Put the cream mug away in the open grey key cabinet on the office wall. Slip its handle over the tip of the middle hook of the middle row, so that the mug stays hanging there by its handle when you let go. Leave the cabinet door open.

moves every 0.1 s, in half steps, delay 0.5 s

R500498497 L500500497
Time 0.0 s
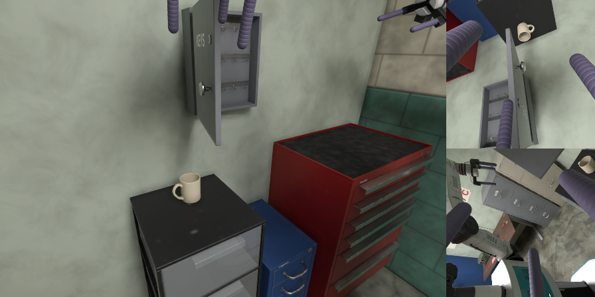C523 R629477450409525467471518594116e759521441 L495496362487592536405498469116e595470351

hold
L498502496
L497506495
R500498494 L498510493498500499500
L497514492496500499500e497500500
L494520492496500499500e497500497
L491526489496498499500e494500500
L490530487494498498500e493502502
L490534487491500498500e493502502
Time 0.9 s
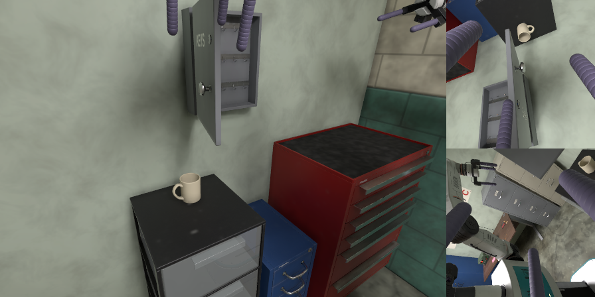C523 R629477450409525467471518594116e759521441 L495497362487593536405498469116e595470351

L490538487490500499500e495502503
L489542485490502499500e495502503
L490546484489502498500e493502502
L491550479487502500500e493502502
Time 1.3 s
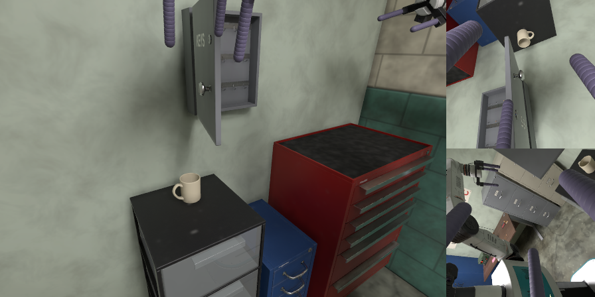C523 R629477450409525467471518594116e759521441 L493502360487594532405498468116e594470351

L490552478484504500500e495502503
L490554475484504500500e492502503
L490558475484506500500e492502503
L491560474482508500500e492502503
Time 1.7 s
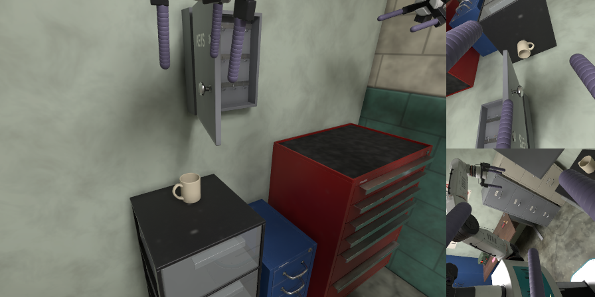C523 R629477450409525467471518594116e759520441 L491511358489596525405497469116e593470351

L492560472479510500500e493502502
L493562471479512500500e493502502
L495562469477516502500e492504503
L495560469476518500500e492504503
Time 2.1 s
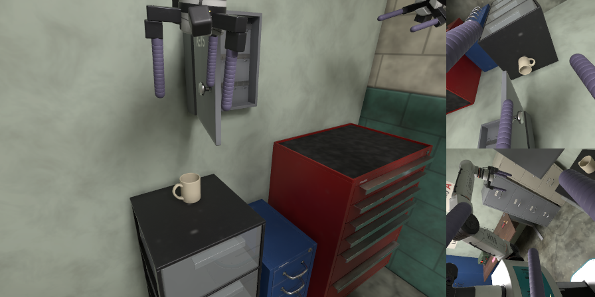C523 R629477450409525467471518594116e759520441 L489523354491598515404495473116e592470351

L495560469475520502500e492502503
L495560469475522502500e492502503
L495558472475526502500e492504503
L494554474476530500500e492504503
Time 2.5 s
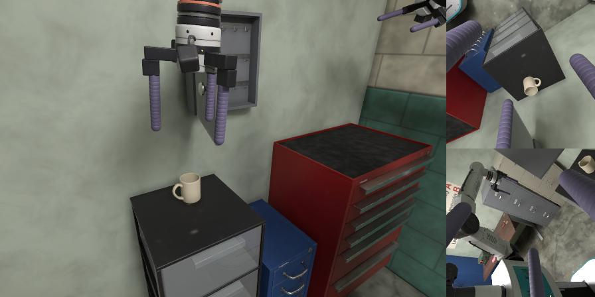C523 R629477450409525467471518594116e759520441 L487537348491600500402492482116e591470350

L494552476476532500500e492502503
L494550479476534500500e492502503
L494548482476536500500e493504505
L493546486476538500500e493504505
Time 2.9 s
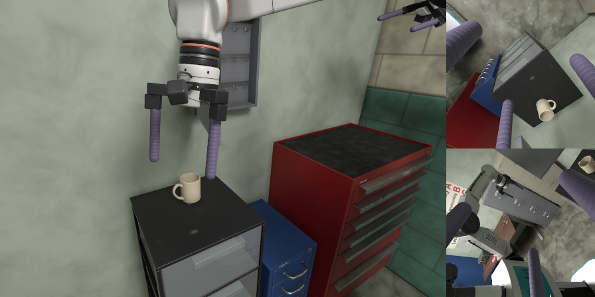C523 R629477450409525467471518594116e759520441 L486551342490598483401489500116e589470350

L492546493479540500500e492502503
L493544499480542499500e492502503
L495542503480542499500e493504502
L495542509481544497500e493504502
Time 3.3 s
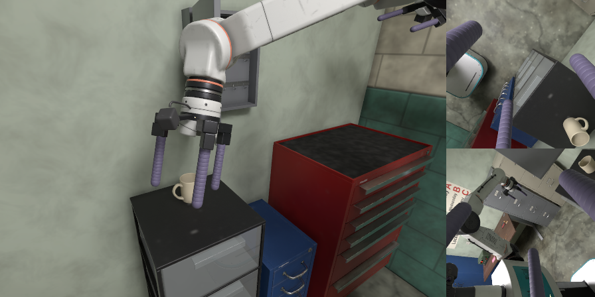C523 R629477450409525467471518594116e759520441 L484562337483593468404492527116e588471350

L498540514484546497500e495502503
L500538518485546495500e495502503
L502538523487544497500e493502502
L503540527488544495500e492502501
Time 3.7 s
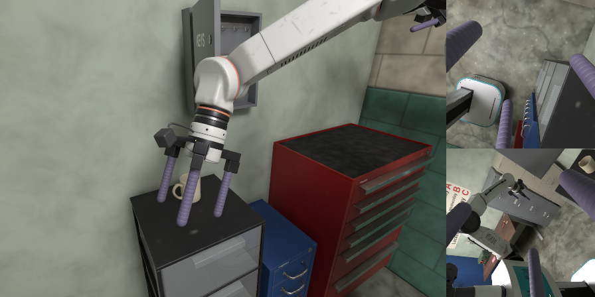C523 R629477450409525467471518594116e759520441 L483573337473588460417500556116e586471350

L508538531490544494500e493502502
L511536533491542495500e494502500
L514534533491542495500e494502500
L517534533494540495500e494502500
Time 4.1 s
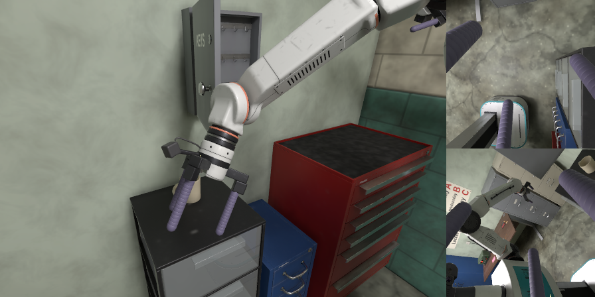C523 R629477450409525467471518594116e759520441 L482583342460583461445512582116e585471350

L518532531495538493500e494502500
L520530533495536493500e493502499
L521528531497532495500e493502499
L522526529497530495500
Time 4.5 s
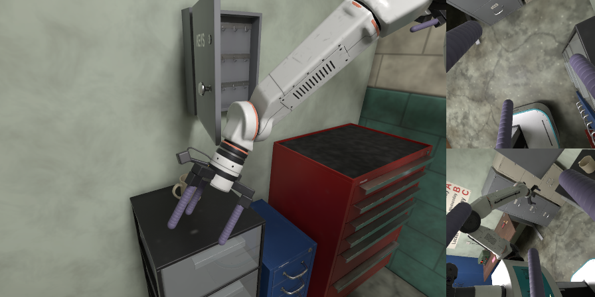C523 R629477450409525467471518594116e759521441 L484591349452582468475522594116e584471350

L522524524497528495500
L520522523498524493500
L520518520500520494500
L518514516500518497500
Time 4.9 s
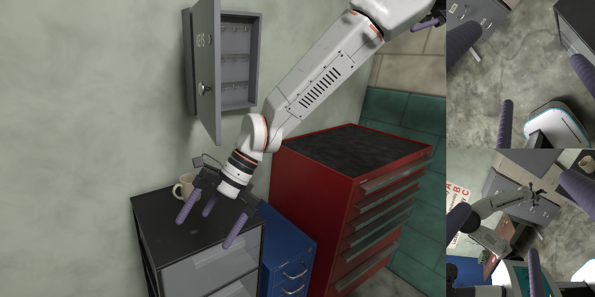C523 R629477450409525467471518594116e759521441 L489598357449583479502526596116e583472350

L514512512500516497500
L511508509500512497500
L509506505500508497500e488498492
hold
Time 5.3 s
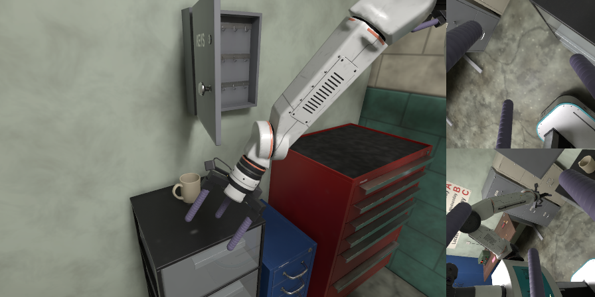C523 R629477450409525467471518594116e759521441 L493603363449585486522528594116e583472350

L501502498
hold
hold
hold
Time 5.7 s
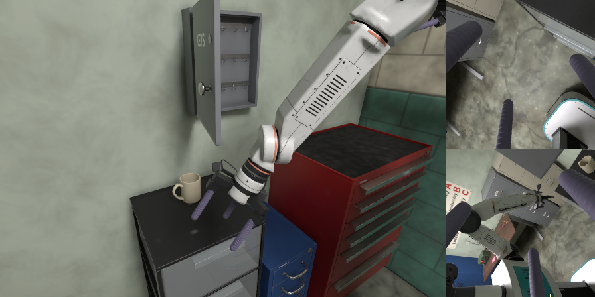C523 R629477450409525467471518594116e759520441 L496605365449586491531528591116e583472350

L500498497
hold
L500498494
hold
hold
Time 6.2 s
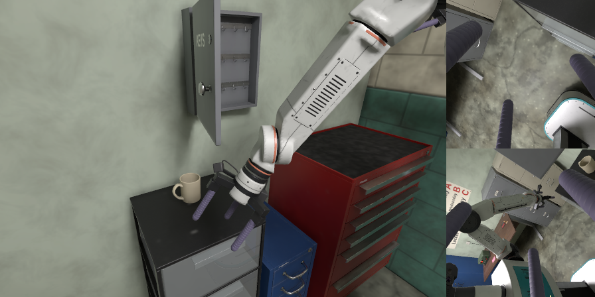C523 R629477450409525467471518594116e759520441 L496606365450586491531528591116e583472350

L500498497
hold
L500500500500502500500
L501508514498506499500
L501518533494512498500
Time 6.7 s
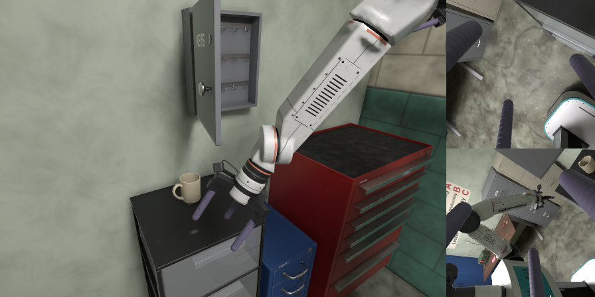C523 R629477450409525467471518594116e759520441 L496605365450586491531528591116e583471350

L501524551491518498500
L502526565491522498500
L503526579489526498500
R501498496 L504522588487528497500
L503516592489530498500e463526518
L502510593489530498500
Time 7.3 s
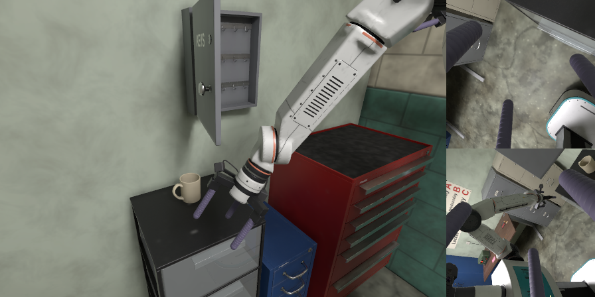C523 R629477449409525467471518594116e759520441 L496608370450586491537530588116e580474353

L502504593489528498500
L499498597489528501500
L495494595489528501500
L492488596489528501500
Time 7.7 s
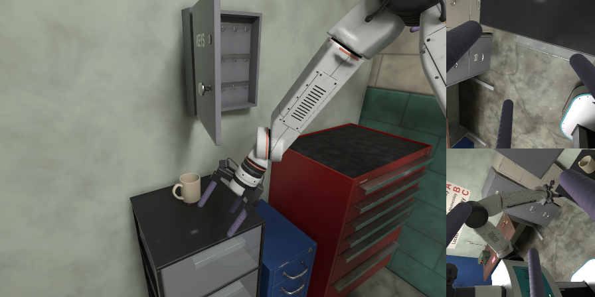C523 R629477450409525467471518594116e759520441 L497613386450586493552537577116e577478358

L487484592489528504500e469534521
L481480589488528505500e469538524
L471478589486528507500e471544528
L463478584486528507500e471548531
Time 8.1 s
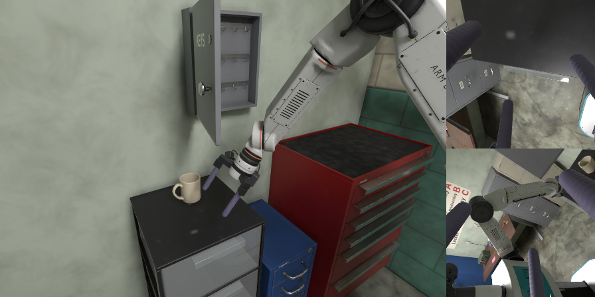C523 R629477450409525467471518594116e759521441 L497614407450586495568543560116e570483362

L456480570488526508500e472548529
L451484558489522509500e475548526
L452490538492518509500
L459492520493512508500
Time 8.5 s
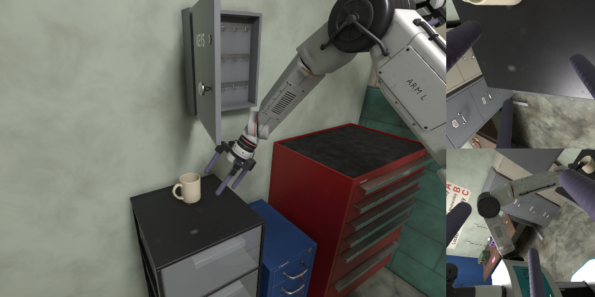C523 R629477450409525467471518594116e759521441 L493611431447585497578550537116e562493368

L477494509496506505500
hold
L500498497
hold
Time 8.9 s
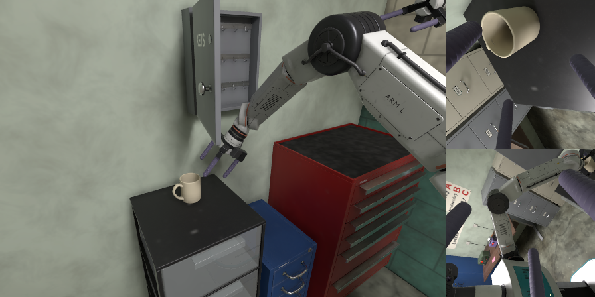C523 R629477450409525467471518594116e759521441 L484607447442581499580557517116e557502373

L497500495
L481506492502502501500
L462516489502504501500
L454530489
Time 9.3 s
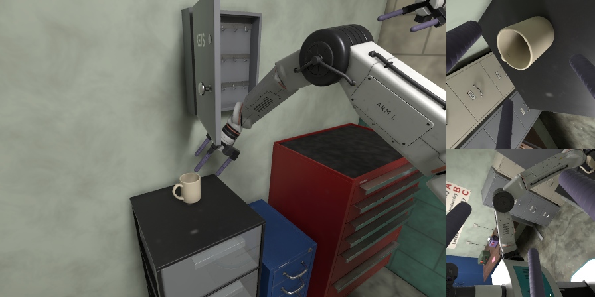C523 R629477450409525467471518594116e759521441 L479607449440580499579560512116e556504374

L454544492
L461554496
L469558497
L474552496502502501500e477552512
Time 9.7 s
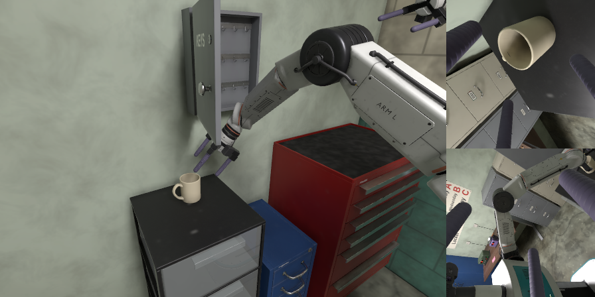C523 R629477450409525467471518594116e759521441 L477608448439579500579560511116e554505373

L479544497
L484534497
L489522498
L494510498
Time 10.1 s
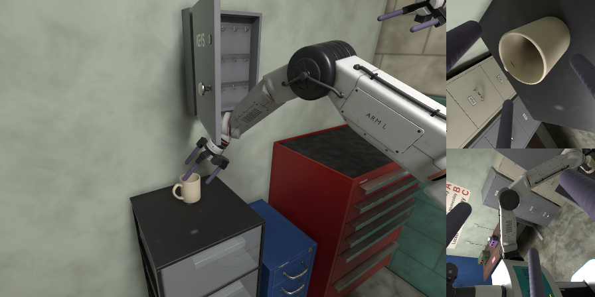C523 R629477450409525467471518594116e759521441 L468617447440580500579560511116e550512375

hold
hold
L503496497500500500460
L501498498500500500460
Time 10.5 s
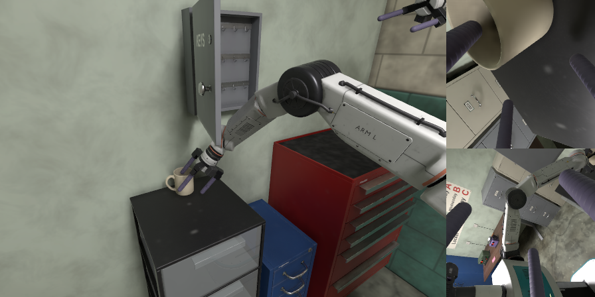C523 R629477450409525467471518594116e759521441 L463627447439579501579560510116e546521377

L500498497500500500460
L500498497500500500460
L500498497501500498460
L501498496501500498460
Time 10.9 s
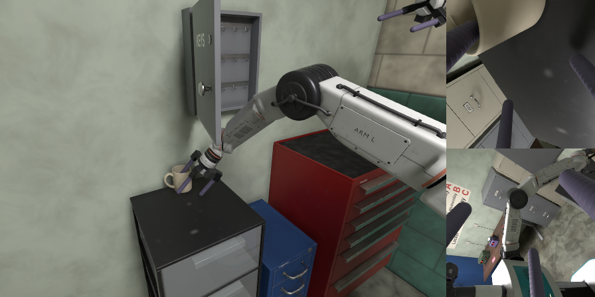C523 R629477450409525467471518594116e759521441 L462629447439579501579560510116e546522377

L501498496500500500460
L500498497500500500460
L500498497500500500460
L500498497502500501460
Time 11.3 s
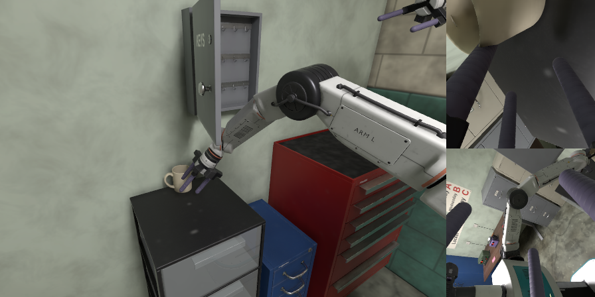C523 R629477450409525467471518594116e759521441 L463628447439579501579560510076e546522377

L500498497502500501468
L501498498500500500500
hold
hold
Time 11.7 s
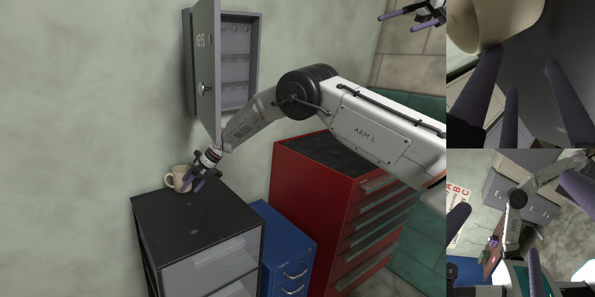C523 R629477450409525467471518594116e759521441 L463628447440580501579560510036e546522377

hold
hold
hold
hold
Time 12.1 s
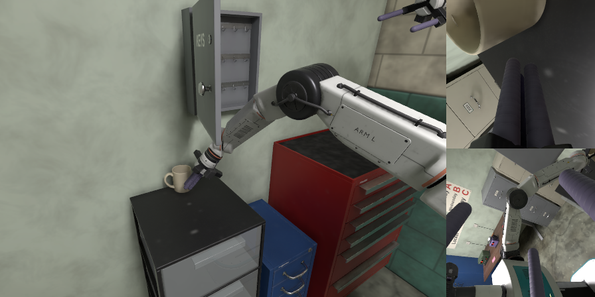C523 R629477450409525467471518594116e759521441 L463628447439579501579560510008e546522377

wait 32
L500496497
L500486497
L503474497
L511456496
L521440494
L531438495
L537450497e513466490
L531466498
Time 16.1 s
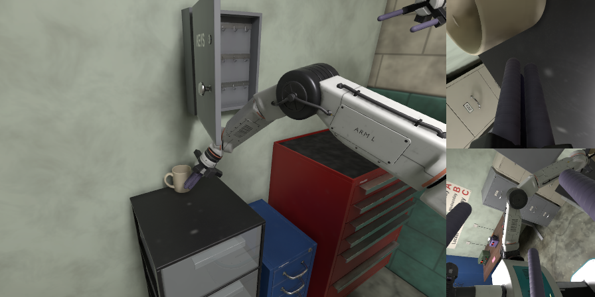C523 R629477450409525467471518594116e759521441 L463627447439579501579560510008e546520377

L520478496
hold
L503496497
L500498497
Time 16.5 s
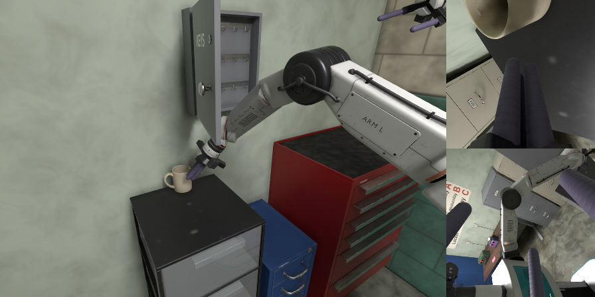C523 R629477450409525467471518594116e759521441 L467616447439579502579560510008e549512374

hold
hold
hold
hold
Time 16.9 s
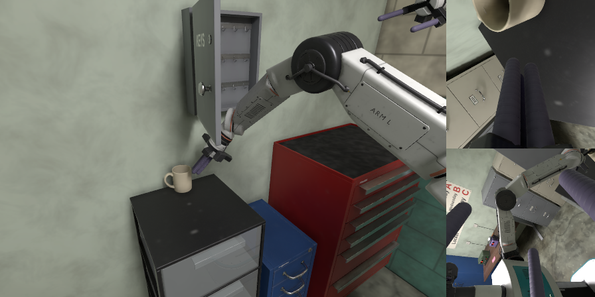C523 R629477450409525467471518594116e759521441 L472611447439579501579560510008e551507373

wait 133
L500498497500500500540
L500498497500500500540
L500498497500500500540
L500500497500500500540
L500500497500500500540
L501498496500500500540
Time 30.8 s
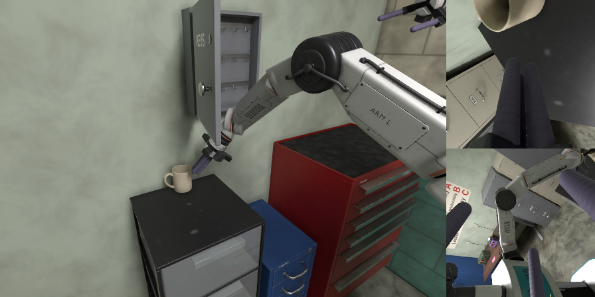C523 R629477450409525467471518594116e759521441 L471611447439579501579560510009e551507373

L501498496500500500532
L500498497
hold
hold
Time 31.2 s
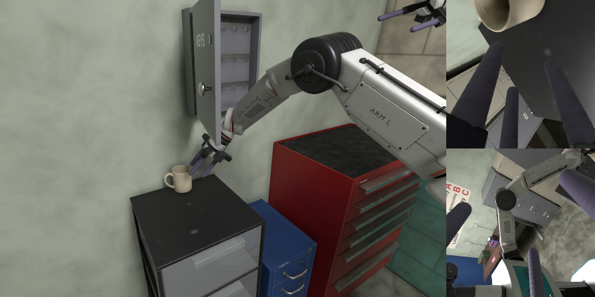C523 R629477450409525467471518594116e759521441 L471611447439579501579560510074e551508373

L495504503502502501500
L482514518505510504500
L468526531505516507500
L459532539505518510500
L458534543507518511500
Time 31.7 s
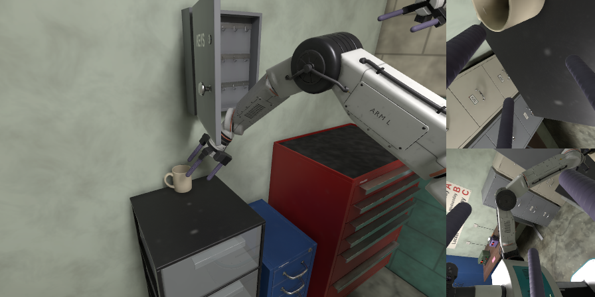C523 R629477450409525467471518594116e759521441 L471611447439579501579560510106e551507373

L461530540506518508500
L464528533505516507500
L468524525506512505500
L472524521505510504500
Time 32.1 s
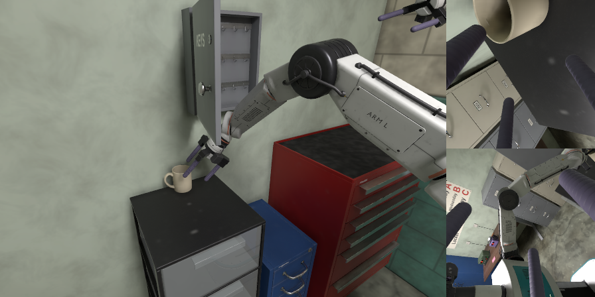C523 R629477450409525467471518594116e759521441 L467615452437577507578563505106e549514376

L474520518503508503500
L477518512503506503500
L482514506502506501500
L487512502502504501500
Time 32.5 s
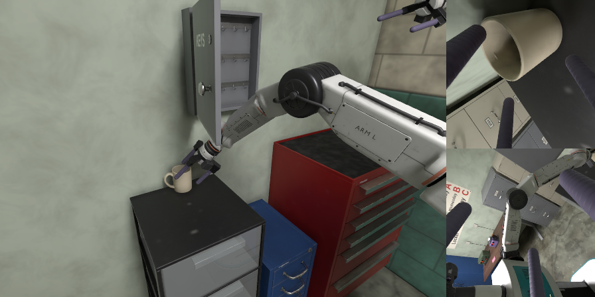C523 R629477450409525467471518594116e759521441 L458623461434573517574567498106e546525379

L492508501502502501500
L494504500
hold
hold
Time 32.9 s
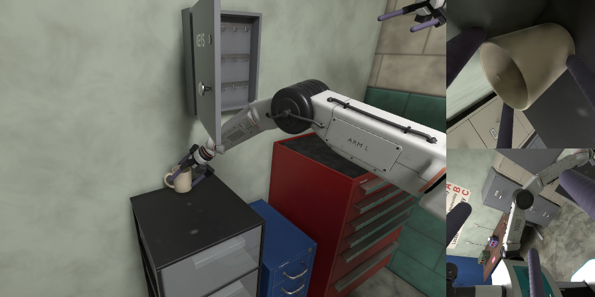C523 R629477450409525467471518594116e759521441 L453627464434572522573568496106e544532379

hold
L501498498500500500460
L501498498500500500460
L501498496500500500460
